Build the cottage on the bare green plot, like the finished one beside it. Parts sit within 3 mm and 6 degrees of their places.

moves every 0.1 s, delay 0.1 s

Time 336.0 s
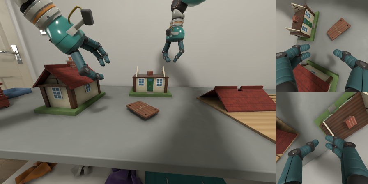C517 R545495383498600502428497570018t500482646i512517647m488517647e589427321 L471504329548571551509554416059t500539637i512462638m488462638e400472237 E454518

R504502496500508500500
R502501498500504500500
hold
hold
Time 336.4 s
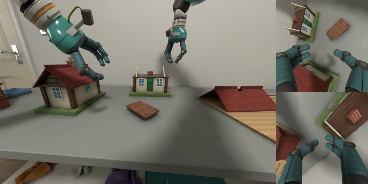C517 R546496382498600503436496577018t500482646i512517647m488517647e590426319 L471504329548571551509554416059t500539637i512462638m488462638e400472237 E454518

B496498495
B486495482
B474490464
B463486449
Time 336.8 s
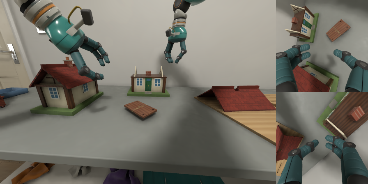C518 R546496382498600503436497577018t500482646i512517647m488517647e594426317 L470504329549571550509553416059t500539637i512462638m488462638e404472238 E454518

B457484442
B457485443
B464487452
B476491467
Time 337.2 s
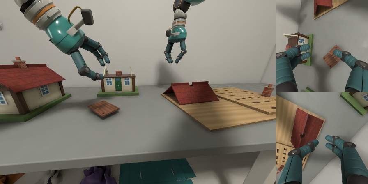C517 R546496382497600503436496577018t500482646i512517647m488517647e592426317 L471504329548572551509554416059t500539637i512462638m488462638e402472239 E454518

B490497485
hold
hold
hold
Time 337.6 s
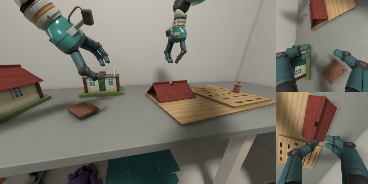C517 R546496382498600503436496577018t500482646i512517647m488517647e590426319 L470504329548571551509554416059t500539637i512462638m488462638e400472237 E454518

hold
hold
hold
hold
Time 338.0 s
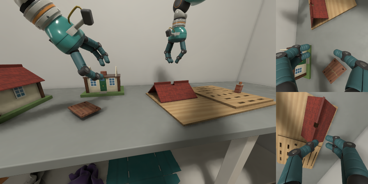C517 R546496382498600503436496577018t500482646i512517647m488517647e590426319 L471504329548571551509554416059t500539637i512462638m488462638e400472237 E454518

R501504499500502500500
R503508497500506500500
R504514494500510500500
R505519493500513500500
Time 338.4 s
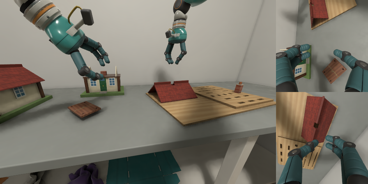C517 R547498381498600503441496581018t500482646i512517647m488517647e590425318 L471504329548571551509554416059t500539637i512462638m488462638e400472237 E454518

R506522492499514500500
R507524492499515500500
R507525492500515500500
R505525493500513500500
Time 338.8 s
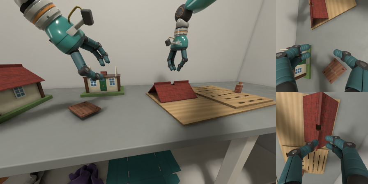C517 R550509377499600502460498592018t500482646i512517647m488517647e589424318 L471504329548571551509554416059t500539637i512462638m488462638e400472237 E454518

R504521495499509500500
R502517497499505500500
R501510499500502500500
hold
